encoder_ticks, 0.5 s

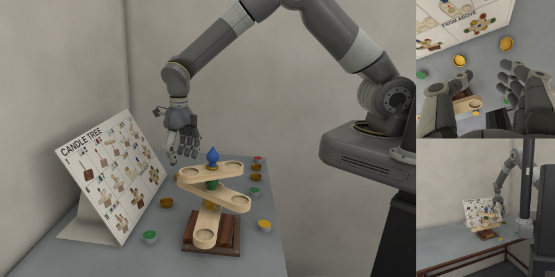R joints -41 41 -7 91 -12 57 94, 544 350 145, 0 -4 -100, 26 -97 4, 54, tips 0 -40 176, 30 38 178, 0 37 178, -30 38 178. Torso joints 783. Base. Camera -168 933 544, 66 -66 -34, -70 -71 3
1576,2516,1972,3083,1913,2701,3117,54,0,-40,176,30,38,178,0,37,178,-30,38,178,783,0,0,2048

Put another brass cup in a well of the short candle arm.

1670,2625,1984,3014,1928,2642,3015,54,0,-39,175,30,38,178,0,37,177,-30,38,178,783,0,0,2048
